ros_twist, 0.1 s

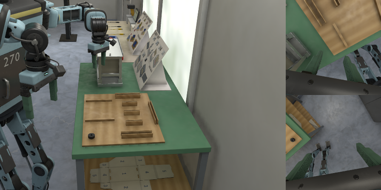R 425 -323 328, 0 0 -100, 0 -100 0, 110. L 295 341 207, 0 0 -100, -32 -95 0, 52. Base. Camera 930 -980 772, -25 86 -45, 95 31 5

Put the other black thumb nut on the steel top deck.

right_twist: {linear: {x: 0.000, y: 0.000, z: 0.000}, angular: {x: 0.00, y: 0.00, z: 0.00}}
right_gripper: {position: 0.110}
left_twist: {linear: {x: 0.069, y: -0.220, z: -0.072}, angular: {x: 0.06, y: 0.05, z: 0.65}}
left_gripper: {position: 0.052}
cmd_vel: {linear: {x: 0.000, y: 0.000}, angular: {z: 0.00}}
